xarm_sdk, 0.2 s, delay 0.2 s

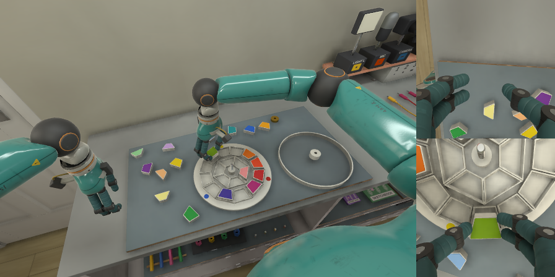R 526 2 66, 0 1 -100, -39 92 1, 33, tips 0 -25 146, 12 22 146, -12 27 147. L 455 314 119, 0 0 -100, 99 -12 0, 42, tips 0 30 146, 12 -29 147, -12 -28 146. Base. Camera 117 127 591, 65 -19 -73, -37 -93 -9
right.set_servo_cartesian([525.7, 2.3, 65.5, 179.2, 0.1, -157.0])
right.set_gripper_position(221)
right.move_thumb(0.0, -25.4, 145.5)
right.move_index(11.5, 21.8, 146.5)
right.move_middle(-11.5, 27.0, 146.7)
left.set_servo_cartesian([454.7, 313.6, 118.6, -179.9, -0.1, 83.4])
left.set_gripper_position(280)
left.move_thumb(0.0, 30.0, 145.6)
left.move_index(11.5, -28.9, 146.6)
left.move_middle(-11.5, -28.5, 146.3)
base.move(0.0, 0.0, 0.0)

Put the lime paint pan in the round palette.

right.set_servo_cartesian([525.2, 2.0, 63.7, 179.2, 0.1, -156.3])
right.set_gripper_position(119)
right.move_thumb(0.0, -17.5, 143.5)
right.move_index(11.5, 15.9, 145.1)
right.move_middle(-11.5, 20.3, 144.7)
left.set_servo_cartesian([454.6, 313.5, 118.6, -179.9, 0.0, 83.4])
left.set_gripper_position(282)
left.move_thumb(0.0, 29.6, 145.6)
left.move_index(11.5, -28.4, 146.5)
left.move_middle(-11.5, -28.6, 146.3)
base.move(-0.2, -0.1, 0.0)
